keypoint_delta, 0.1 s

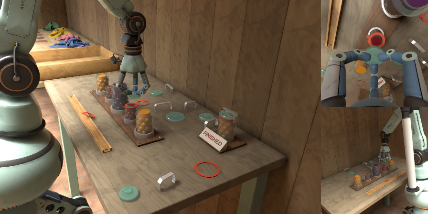R -88 363 903, 1 100 -1, 87 0 49, 17, tips 0 -17 131, 14 8 132, -14 7 132. Base. Camera 491, 1 42 91, 100 -2 0

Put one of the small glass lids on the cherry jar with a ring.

R487519515511499509485500494t500505497i493495495m507497495
